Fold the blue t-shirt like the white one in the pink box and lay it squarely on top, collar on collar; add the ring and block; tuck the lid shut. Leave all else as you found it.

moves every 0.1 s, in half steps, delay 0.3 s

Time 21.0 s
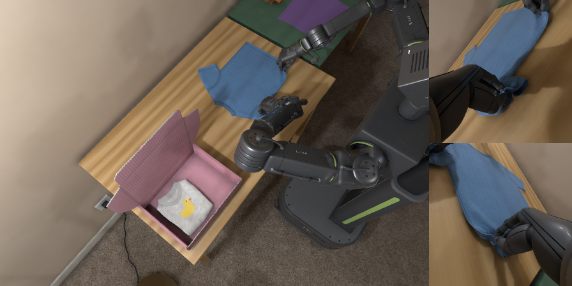C567 R562778453500600500400500501000t515541601i518548605m502545605r490541603l477542592e652706475 L543777400500600500560500420000t516458600i519448606m504454604r490456602l476455592e519699325

R498486501502512499500i499476488 L487466509500494500500
R496488500500516500500m502490494 L484466513500494500500
R495488503500518500500t504529479 L480466514500492500500
R495486503500520500500 L478468518500492500500
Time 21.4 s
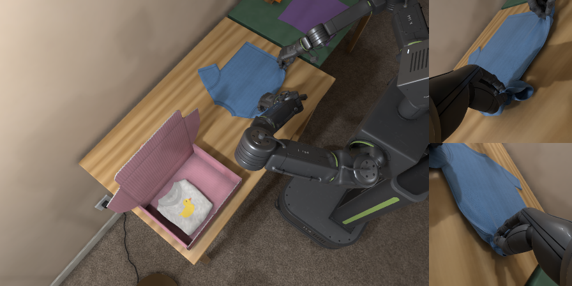C567 R562775453500600500400500507000t515541601i517549606m502544605r490541603l477542592e652705475 L542772401500600500562500422000t516458600i519448606m504455603r490456602l476455592e520695324

R495486503500522500500 L474468520500492500500
R493488504500526500500 L470468521500490500500
R493488504500530500500 L467470523501488502500
R492488506500532500500 L466474526501488502500e507488519
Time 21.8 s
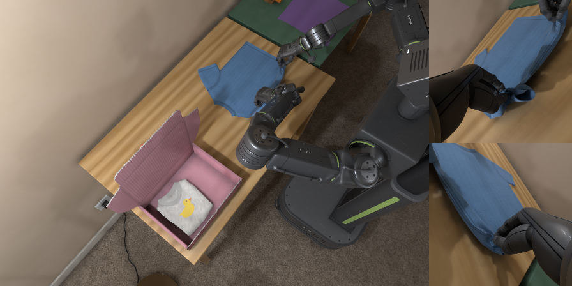C567 R561773454500600500402500521000t516542601i517549606m504544605r490541603l477542592e651705475 L537765405500600499567499425000t516458600i519448606m504455603r490456602l476455592e521692324

R492490506501534502500 L463478529501486502500e506490521
R490492507501536502500 L462482530500486500500e507492523
R489494505502536499500 L458488532500486500500e506498526
R489496505502538499500 L458492532500486500500
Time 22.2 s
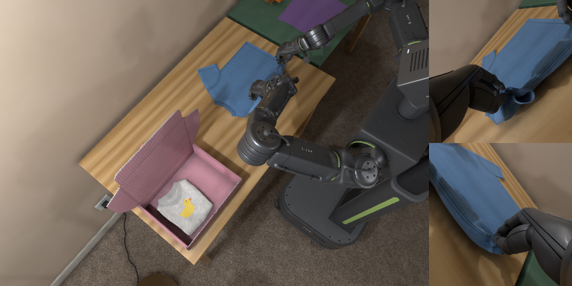C567 R559771456500600500409500540000t516542601i517549606m504544605r490541603l477542592e648704474 L530761410500600499573500431000t516458600i519448606m504455603r490456602l476455592e522689327

R490496507500538500500 L457498530501484502500
R490498507500536500500 L459502529501484502500
R492500506500536500500 L461508529501486502500
R491502504502534499500 L464512527501488502500
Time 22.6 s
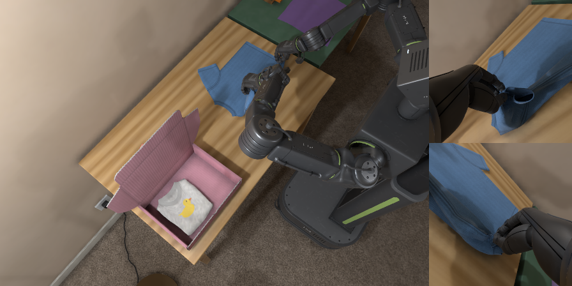C567 R557771457500600500421500561000t516542601i517549606m504544605r490541603l477542592e643704474 L522760416500600499579499438000t516458600i519448606m504455603r490456602l476455592e523689331

R491504504502532499500 L466516526501488502500
R493506504500528500500e469498491 L470520524500488500500
R495506503500526500500e467488487 L470524521500488500500
R496506504501524502500 L474526520501490502500
